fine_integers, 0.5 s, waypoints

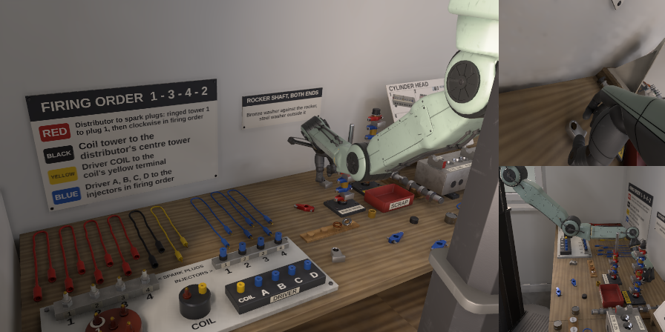R 799 53 827, -7 -8 -99, 75 -66 0, 22, tips 22 28 129, 23 85 131, 8 53 89, -13 48 80. Base. Camera -559 438 1501, 91 -6 -41, -6 -100 2
79879,5265,82691,28217,12654,-1452,2161,2232,2795,12896,2254,8452,13066,786,5280,8929,-1318,4814,7956,0,0,0

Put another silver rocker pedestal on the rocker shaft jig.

79794,5294,80465,28215,12660,-1427,1210,2232,3295,12896,2329,7543,13068,788,5250,8885,-1318,4815,7880,-19,0,-2
